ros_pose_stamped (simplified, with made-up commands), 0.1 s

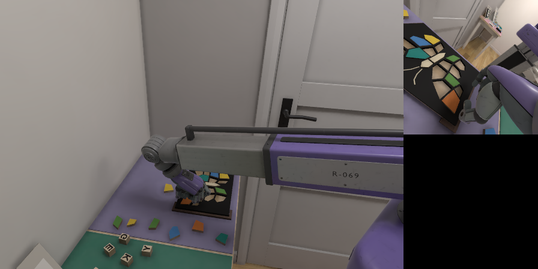R 611 174 42, 3 0 -100, -74 -68 -2, 18, tips 17 22 106, 17 74 106, 6 35 84, -8 30 73, -18 31 66. Base. Camera 93 599 650, 66 -59 -47, -65 -76 2
pose: {position: {x: 0.6111, y: 0.1740, z: 0.0423}, orientation: {x: -0.915, y: 0.403, z: -0.015, w: 0.004}}
gripper: {position: 0.0176}
thumb: {thumb_x: 0.0171, thumb_y: 0.0218, thumb_z: 0.1056}
index: {index_x: 0.0168, index_y: 0.0737, index_z: 0.1057}
middle: {middle_x: 0.0063, middle_y: 0.0352, middle_z: 0.0839}
ring: {ring_x: -0.0084, ring_y: 0.0297, ring_z: 0.0728}
little: {little_x: -0.0182, little_y: 0.0315, little_z: 0.0658}
base: {forward: 0.0000, left: 0.0000, turn_left: 0.000}

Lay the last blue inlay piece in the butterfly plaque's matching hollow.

pose: {position: {x: 0.5849, y: 0.2349, z: 0.0383}, orientation: {x: -0.952, y: 0.305, z: -0.007, w: -0.001}}
gripper: {position: 0.0189}
thumb: {thumb_x: 0.0168, thumb_y: 0.0212, thumb_z: 0.1048}
index: {index_x: 0.0169, index_y: 0.0744, index_z: 0.1059}
middle: {middle_x: 0.0060, middle_y: 0.0364, middle_z: 0.0862}
ring: {ring_x: -0.0083, ring_y: 0.0307, ring_z: 0.0758}
little: {little_x: -0.0180, little_y: 0.0320, little_z: 0.0682}
base: {forward: 0.0001, left: 0.0000, turn_left: 0.000}
